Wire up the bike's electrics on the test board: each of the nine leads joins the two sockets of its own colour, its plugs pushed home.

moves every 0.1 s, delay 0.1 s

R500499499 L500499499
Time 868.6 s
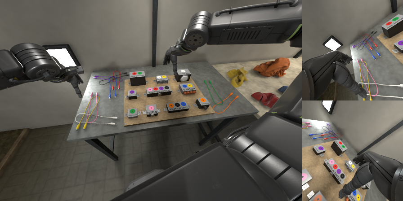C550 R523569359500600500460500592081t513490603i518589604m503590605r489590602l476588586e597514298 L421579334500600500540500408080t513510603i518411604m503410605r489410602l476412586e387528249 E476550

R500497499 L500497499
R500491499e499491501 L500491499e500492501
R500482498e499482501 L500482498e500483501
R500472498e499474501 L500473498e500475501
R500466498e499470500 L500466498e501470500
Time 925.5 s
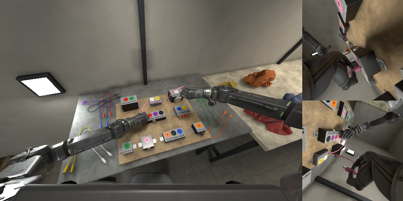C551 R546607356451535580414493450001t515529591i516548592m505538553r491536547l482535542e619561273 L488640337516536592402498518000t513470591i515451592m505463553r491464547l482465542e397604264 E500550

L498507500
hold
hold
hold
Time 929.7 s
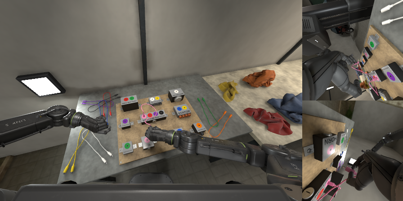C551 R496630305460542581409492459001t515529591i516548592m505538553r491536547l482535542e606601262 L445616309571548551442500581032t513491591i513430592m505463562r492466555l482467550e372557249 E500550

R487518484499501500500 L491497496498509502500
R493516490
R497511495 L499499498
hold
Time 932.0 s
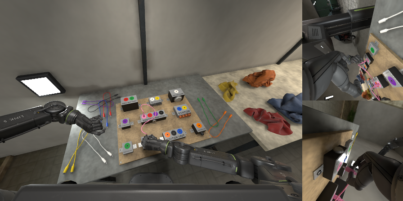C551 R493641301460540583409496458001t515529591i516548592m505538553r491536547l482535542e602608256 L443615308574550545448500586032t513491591i513430592m505463562r492467556l482467550e372557250 E500550

hold
hold
hold
hold
hold
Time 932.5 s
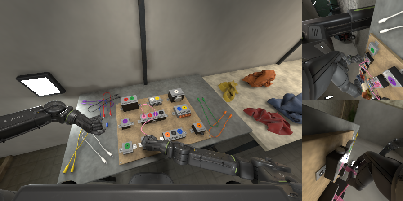C551 R494641301460540583409496458001t515529591i516548592m505538553r491536547l482535542e602608255 L443615308574550545448500586032t513491591i513430592m505463562r492467556l482467550e372557250 E500550

R500501499
R500502499
R500503499
R501504499
R501504498
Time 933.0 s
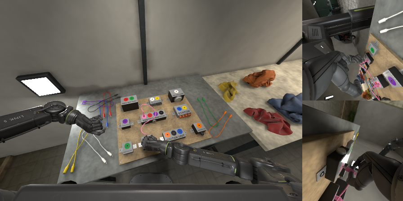C551 R493642301460540583409496458001t515529591i516548592m505538553r491536547l482535542e601609255 L443615308574550545448500586032t513491591i513430592m505463562r492467556l482467550e372557250 E500550

R502504497
R502505497
R502506498t501514492i503485489
Rt502516491i504484488
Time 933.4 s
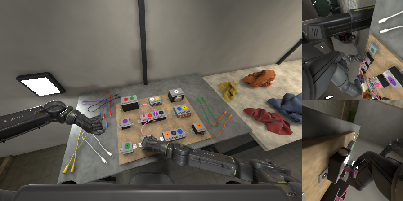C551 R493643301460539583409496458001t515529590i516548592m505538553r491536547l482535542e601610254 L443615308574550545448500586032t513491591i513430592m505463562r492467556l482467550e372557250 E500550

R501504499
hold
hold
Rt504518489i505481485
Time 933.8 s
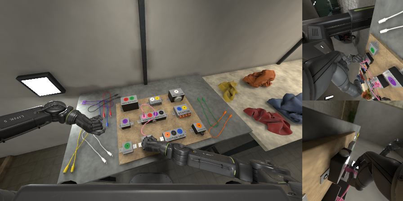C551 R493644301460539583409496458001t514530590i515548592m505538553r491536547l482535542e601610254 L443615308574550545448500586032t513491591i513430592m505463562r492467556l482467550e372557250 E500550

R502503499t505524483i506477479
R502504499i506476478
R502506499t505525482
R503507499
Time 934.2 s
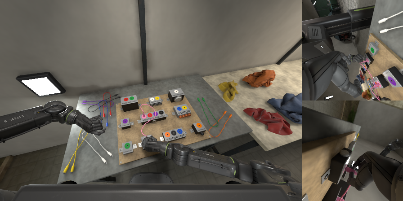C551 R494644301460539583409496458000t514530590i515548592m505538553r491536547l482535542e601610253 L443615308574550545448500586032t513491591i513430592m505463562r492467556l482467550e372557250 E500550

R503507499
hold
hold
hold
R501502499t505520486i506478481
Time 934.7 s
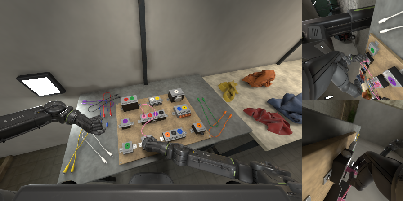C551 R494645301460539583409496458000t513530590i515548592m505538553r491536547l482535542e601610253 L443615308574550545448500586032t513491591i513430592m505463562r492467556l482467550e372557250 E500550

R501499499t505516490i505481485m500500499
R501498499t504512494i504485489
R501496499t503508496i502488492
R501495499t502506497i502490493
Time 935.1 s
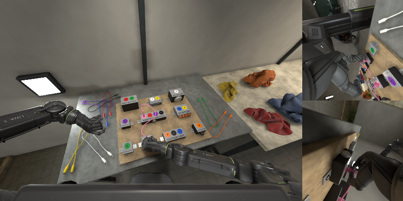C551 R494644300461540583409496458001t515530591i516548592m505538552r491536547l482535542e601610253 L443615308574550545448500586032t513491591i513430592m505463562r492467556l482467550e372557250 E500550

R501495499t501505498i501492495m500500501
R501496499t500504498
Ri498493495
R501497499t499504498i501494496
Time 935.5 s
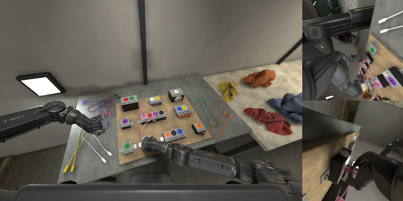C551 R494644300461540583409496459002t517528591i515547592m505538553r491536547l482535542e601610253 L443615308574550545448500586032t513491591i513430592m505463562r492467556l482467550e372557250 E500550

Rt499504498i501495497
Rm500500501r500500501l500500501
Rt498503499i501496498
R501499499t499502499i500498499
R501500499t500501500i500499500m500500499r500500499l500500499
R502497497t500499500i500501500m500500499l500500499
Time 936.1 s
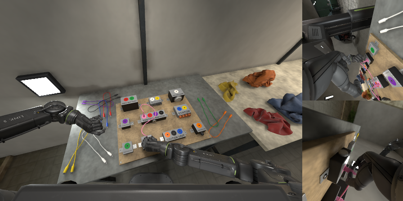C551 R494643300460539583409496458002t517528591i515547592m505538553r491536548l481535543e601610254 L443615308574550545448500586032t513491591i513430592m505463562r492467556l482467550e372557250 E500550

R504490492t500498500i500502500
R506479487t500497500i500503500
R508467483t499496500i499505500m500500502r500500501l501500501
R508455483t498492500i498510500m500499505r500498503l501498502
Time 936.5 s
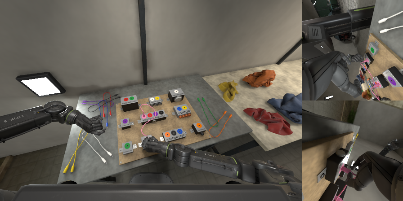C551 R495639298460540583409496458006t517525591i515550592m505538553r491536547l481535542e604607253 L443615308574550545448500586032t513491591i513430592m505463562r492467556l482467550e372557250 E500550

R507444485t497489500i498513500m500498506r500499504l501498505
R505445490t498492499m500499506r500498504l500499503
R503461494m500500505r500499505l500500502
Rt499499499l500500503
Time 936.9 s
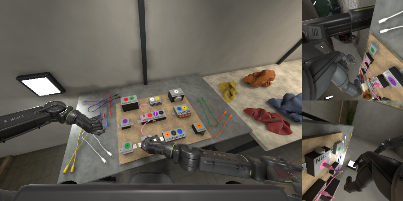C551 R497622294461540583409496459022t514515591i513563592m505536559r491534551l482533546e608601257 L443615308574550545448500586032t513491591i513430592m505463562r492467556l482467550e372557250 E500550

Rr500501503l500500502
Rm500500501r500500502
Rl501500501
hold
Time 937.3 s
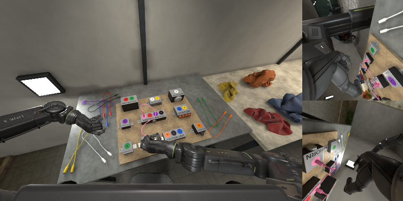C551 R497620293460540583409496458023t513515590i513564592m505536562r492533555l482533549e608601258 L443615308574550545448500586032t513491591i513430592m505463562r492467556l482467550e372557250 E500550

hold
R501499500l500500501
R501496503501501503500
R501489510502502506500
R502481519504504511500
R504473527505505515500
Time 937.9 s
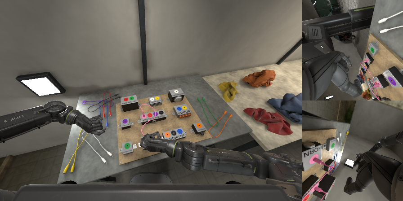C551 R497617296460536584409492460023t513515590i513564592m505536562r492533555l482533550e609601257 L443615308574550545448500586032t513491591i513430592m505463562r492467556l482467550e372557250 E500550

R508465534507506519500
R514459538509505521500e501504486
R521455540511504521500e502504483
R529454540512502520500e503504479
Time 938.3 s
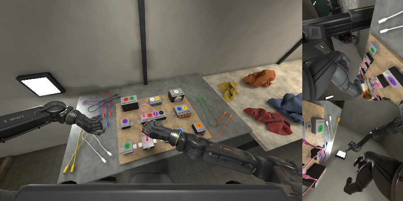C551 R500604309459520589410475464023t513515590i513564592m505536562r492533555l482533550e609602253 L443615308574550545448500586032t513491591i513430592m505463562r492467556l482467550e372557250 E500550

R538456537513501517500e502505475
R546462533513499512500e502505471
R553470527511498506500e503504469
R560482522508497499500e503502468
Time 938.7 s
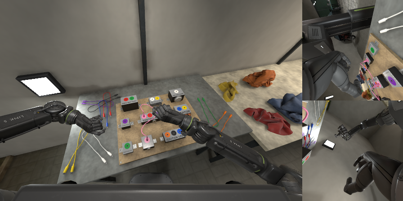C551 R514590321456501590415466459023t513515590i513564592m505536562r492533555l482533550e611603245 L443615308574550545448500586032t513491591i513430592m505463562r492467556l482467550e372557250 E500550

R566494518503498492500e503500467
R572504514498500486500e504498467
R576512510492502482500e504496468
R580518505488505479500e505493470
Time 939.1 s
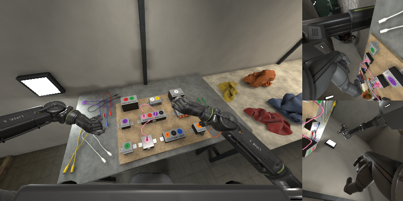C551 R536589326454506589413477457023t513515590i513564592m505536562r492533555l482533550e612602234 L443615308574550545448500586032t513491591i513430592m505463562r492467556l482467550e372557250 E500550

R582521501484508478500e505491472
R581522497482511479500e505490474
R577520493481512481500e504490477
R569516491482513484500e504491481
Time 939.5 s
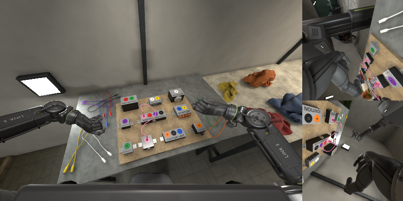C551 R562597326467532589406491468023t513515590i513564592m505536562r492533555l482533550e613599225 L443615308574550545448500586032t513491591i513430592m505463562r492467556l482467550e372557250 E500550

R558512490484512487500e503492485
R544508491487510490500e503493489
R529505493492507493500
hold
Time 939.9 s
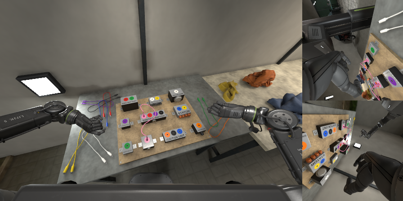C551 R579601323482548586402499480023t513515590i513564592m505536562r492533555l482533550e614597221 L443615308574550545448500586032t513491591i513430592m505463562r492467556l482467550e372557250 E500550

R506501497
R501500498499501500500
hold
hold
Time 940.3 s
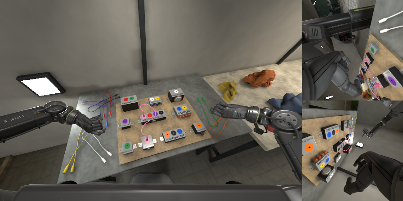C551 R580602322484550585402500482023t513515590i513564592m505536562r492533555l482533550e614597220 L443615308574550545448500586032t513491591i513430592m505463562r492467556l482467550e372557250 E500550

hold
L500491499t501495499i501505500
L500480499t501489499i501511500
L500466499i501511500
L501456499t501489500i501512500
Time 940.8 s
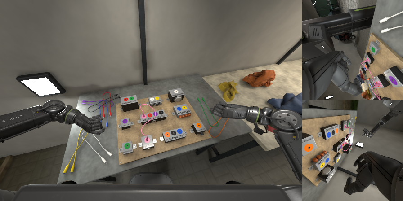C551 R580602322484550585402500482023t513515590i513564592m505536562r492533555l482533550e614597220 L442612308574551545448500585021t514485591i514437592m505463562r492467556l482467550e372556248 E500550

L501452499i501505500
L501452499i501504500
L500459499t500497500
L500468499t500503499i501506498r500500499
